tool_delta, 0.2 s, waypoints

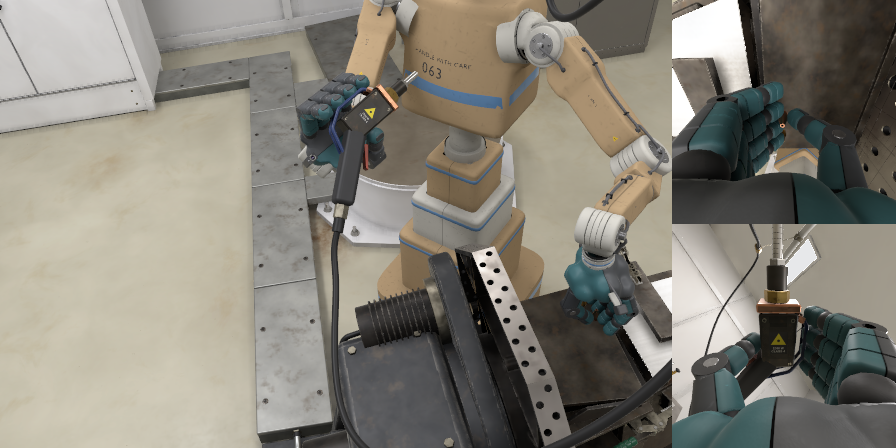R -34 602 881, 33 -73 -59, -57 -66 49, 55, tips 0 -44 180, 43 37 183, 14 37 183, -14 37 183, -43 37 183. L 436 1135 840, 14 99 2, -98 14 -14, 4, tips 0 19 180, 43 -11 183, 14 -11 183, -14 -11 183, -43 -11 183. Camera 2017, -8 69 72, 99 11 0

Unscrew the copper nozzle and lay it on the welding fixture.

R503501502498501499485t500528495i500490498m500488497r500488497l500490498 L500500504500500500496t500496499i500501499m500503499r500503499l500502499
